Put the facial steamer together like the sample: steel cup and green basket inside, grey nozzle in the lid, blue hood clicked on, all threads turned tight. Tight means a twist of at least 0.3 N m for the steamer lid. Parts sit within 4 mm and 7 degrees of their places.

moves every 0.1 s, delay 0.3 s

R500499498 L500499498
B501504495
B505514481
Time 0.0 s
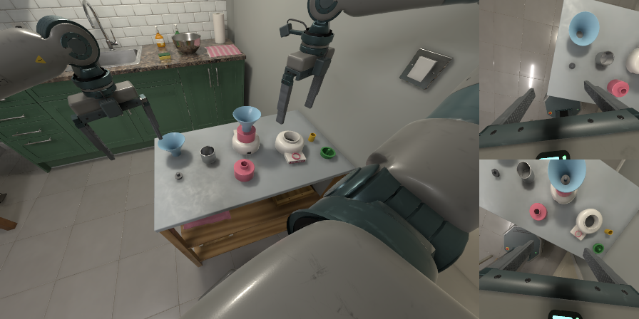C549 R544577363500600500579500562128e618498323 L422590339500600500579500562128e374533268

B510527463
B515539447
L496500497 B518546439
B519548436
B517545439
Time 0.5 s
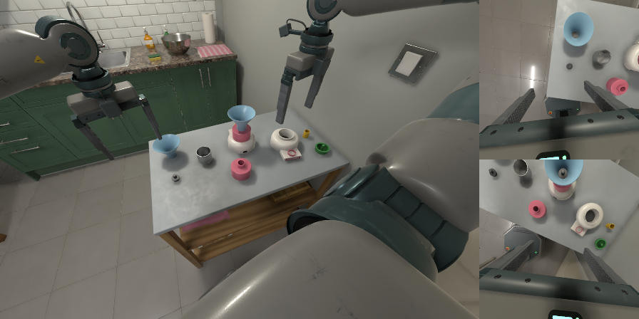C549 R543577363500600500579501562128e616497325 L421589338500600500579500562128e374533266

B514537448
B510526463
B505512481
hold
hold
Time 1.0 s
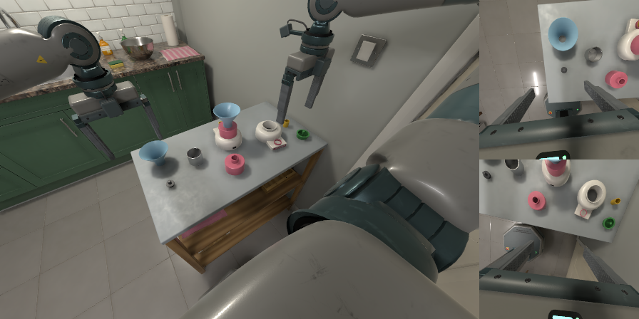C549 R544577363500600500579500562128e620498326 L422590339500600500579500562128e376533268

hold
hold
hold
hold
hold
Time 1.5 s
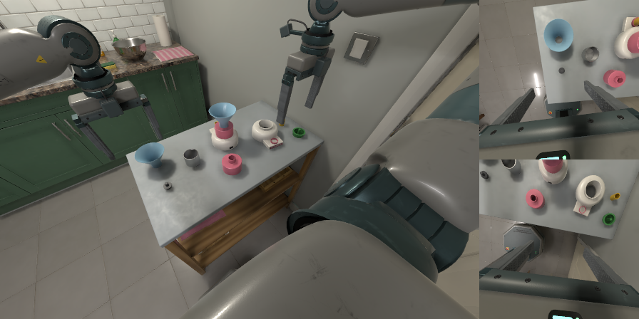C549 R544577363500600500579500562128e618498323 L422590339500600500579500562128e374533268

hold
hold
hold
R500499498500501500500 L499499498
R501501499500502501500
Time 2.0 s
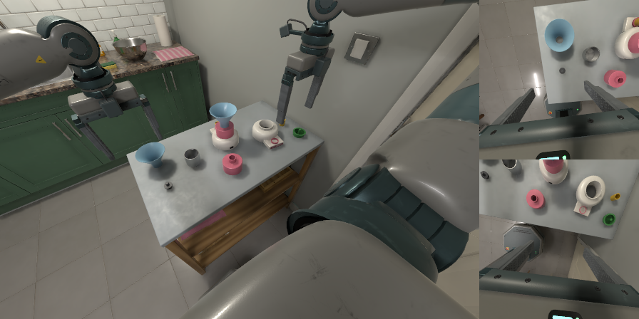C549 R544577363500600500579500562128e618498323 L422590339500600500579500562128e375533269

R503503500499503502500
R505505501499503503500e509517503
R506506502499504503500e511521504
R506509502499505504500e512526505
R506511503498506504500e513528505
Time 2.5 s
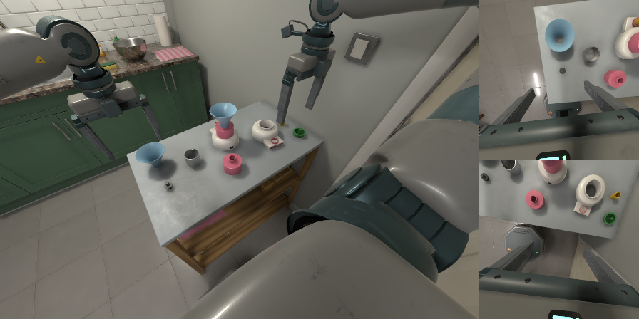C549 R545578363498600499580502560128e619499323 L422590339500600500579500562128e375533269

R505514502497506505500e513532506
R503516502497506505500e512537508
R501518503497506505500e510540510
R498520503496506505500e508544513
R494522503495506505500e506547515
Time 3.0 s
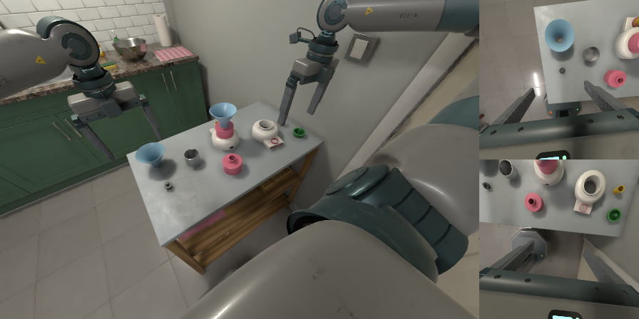C549 R547583365492600496584509553128e625510324 L422590339500600500579500562128e374533268

R489524503495505505500e502549518
R485525502495504505500e497552521
R480524502495502505500e493552523
R475523502495501504500e487551527
R470522501495500503500e481549529
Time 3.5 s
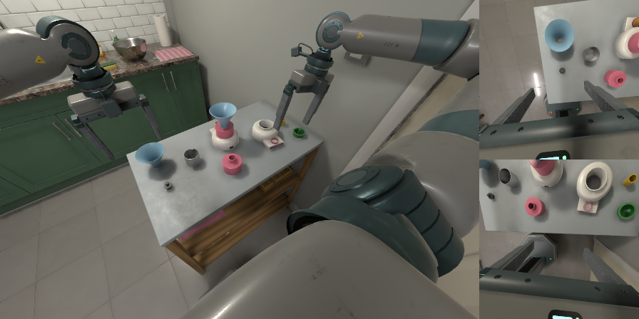C549 R545593367483598491587520545128e629528328 L422590339500600500579500562128e374533268

R465521501496500502500e476547532
R461519500496499501500e470542533 Le502500502
R458516501497497501500e465536534
R455512500498496500500e460531535
R452509500500495499500e455526536
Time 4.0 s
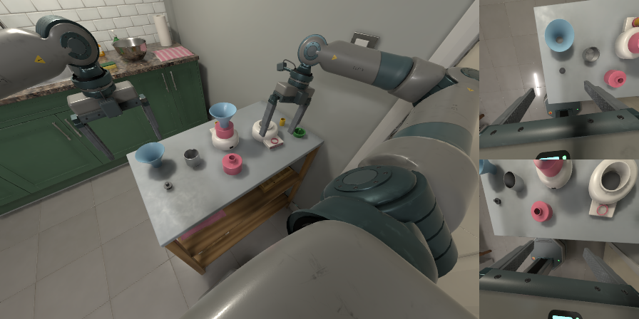C549 R533603368477596483587528541128e624549339 L422590339500600500579500562128e374533268

R453506499501495497500e454519534
R454502499502495497500e453511532
R455499499503494496500e451504531
R457496499504494496500e451501528
R460494499505495495500e453497525
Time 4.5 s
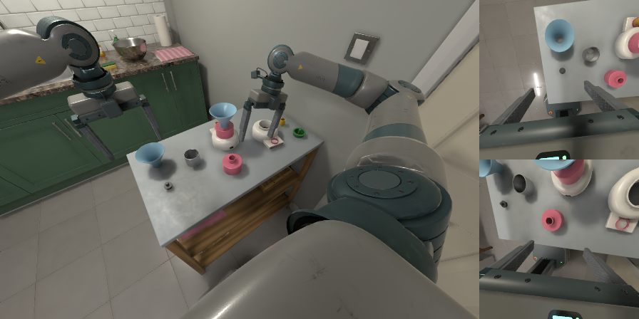C549 R514608369480596480584527546128e607562353 L422590338500600500579500562128e374533268

R462492498506495495500e454493522
R466490498507495495500e454487520
R468489499507496495500e458485517
R472489500507496495500e462486514
R475488500507497495500e463484512
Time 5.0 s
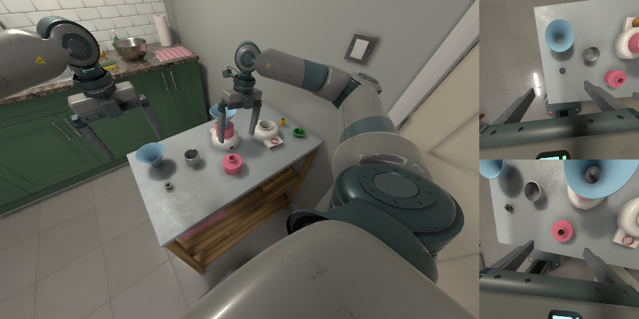C549 R496607369489598485582518555128e587562365 L422590338500600500579500562128e375533268

R479489499506497496500e468485509
R482490500506498496500e473485508
R485490500505498497500e478487506
R489493499505499498500e482491504
R492493499504499499500e487493502
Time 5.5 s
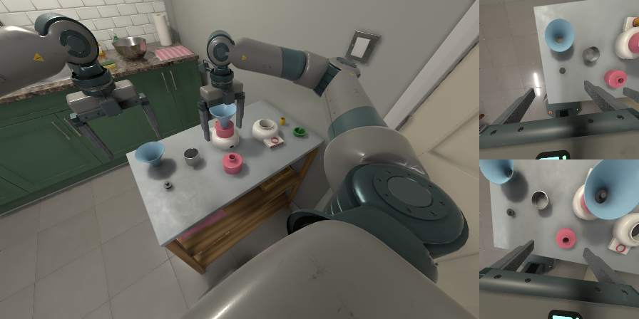C549 R484601369497600494580506560128e570554371 L422589338500600500579500562128e375533268

R495496499
R497497499
hold
hold
hold
